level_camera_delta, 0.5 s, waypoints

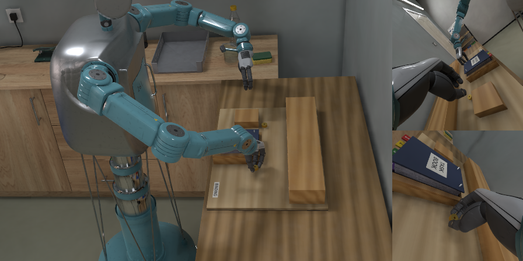R 84 1255 1518, 0 100 0, 59 0 81, 14, tips 15 29 125, 24 58 126, 6 59 125. L 86 1136 1871, 3 94 -34, -9 34 94, 15, tips 15 -32 125, 21 -61 125, 4 -61 125. Base. Camera 2138, -6 58 81, 99 10 0

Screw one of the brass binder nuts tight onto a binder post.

R501434522500471501486t502514496i498491497m500495498 L500500500500500500501t500500500i500499500m501501499 B500500500
